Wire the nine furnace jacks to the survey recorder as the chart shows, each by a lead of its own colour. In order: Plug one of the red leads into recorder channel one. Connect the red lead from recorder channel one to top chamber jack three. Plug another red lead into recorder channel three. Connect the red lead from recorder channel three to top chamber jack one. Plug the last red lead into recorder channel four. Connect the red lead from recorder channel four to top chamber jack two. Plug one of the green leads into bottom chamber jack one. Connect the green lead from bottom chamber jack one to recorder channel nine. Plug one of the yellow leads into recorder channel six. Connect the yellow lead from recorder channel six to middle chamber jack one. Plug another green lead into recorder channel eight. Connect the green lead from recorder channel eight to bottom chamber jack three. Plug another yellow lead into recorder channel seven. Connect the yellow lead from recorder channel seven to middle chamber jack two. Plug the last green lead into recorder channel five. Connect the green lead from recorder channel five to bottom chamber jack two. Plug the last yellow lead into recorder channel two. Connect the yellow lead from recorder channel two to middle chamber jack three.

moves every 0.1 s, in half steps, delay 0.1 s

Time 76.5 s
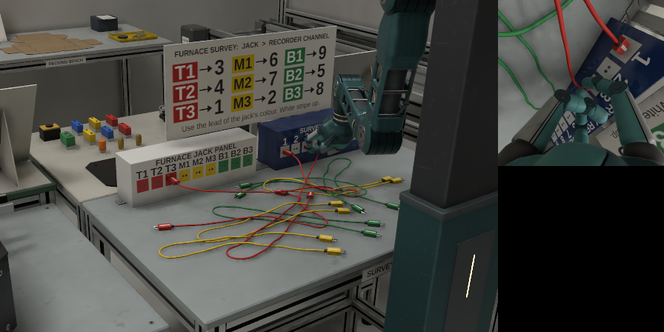C523 R557671684460573555458432560020t500529605i510505650m487507653e581627599

R487498524
R490498518
R498494509
R504486495
R504474477503498503500t500500499i503502502m500500499
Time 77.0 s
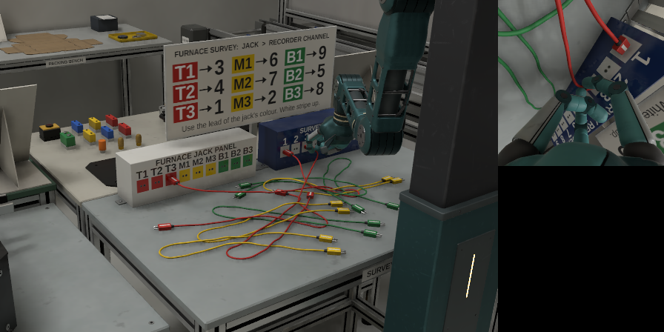C523 R557670684460573556458431559020t500529605i511506651m488507653e582627597

R498466456503494503500i503502502
R477466435504486501500t500499500i499500500
R454470422504478501500t500500501
R431478418506472502500t500500502i498499499
R418484418506470502500
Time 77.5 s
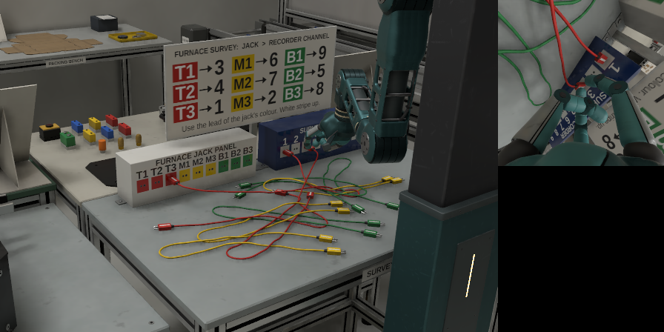C523 R553663672454571554453429553023t500529605i514508653m488507652e583628588

R412488418505468504500
R411490417503468503500
R411490417502466504500
R411492417502466504500t500500499
R409496416500466503500t500500498
